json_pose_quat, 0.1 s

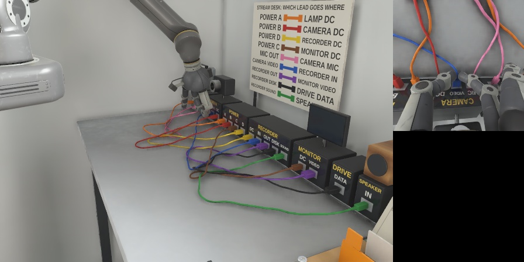R 707 77 906, 29 3 -96, 26 96 10, 2, tips 0 -17 175, 30 108 171, 0 9 176, -30 96 176. Base. Camera -112 -824 1267, 62 71 -34, 75 -66 0
{"arm": {"position": [0.707, 0.077, 0.906], "rotation": [0.142, 0.139, 0.979, 0.033], "gripper": 0.002, "thumb": [0.000, -0.017, 0.175], "index": [0.030, 0.108, 0.171], "middle": [0.000, 0.009, 0.176], "ring": [-0.030, 0.096, 0.176]}, "base": [0.000, 0.000, 0.000]}

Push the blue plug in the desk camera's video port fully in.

{"arm": {"position": [0.709, 0.078, 0.905], "rotation": [0.147, 0.136, 0.979, 0.034], "gripper": 0.000, "thumb": [0.000, -0.014, 0.174], "index": [0.030, 0.113, 0.167], "middle": [0.000, 0.008, 0.175], "ring": [-0.030, 0.103, 0.173]}}
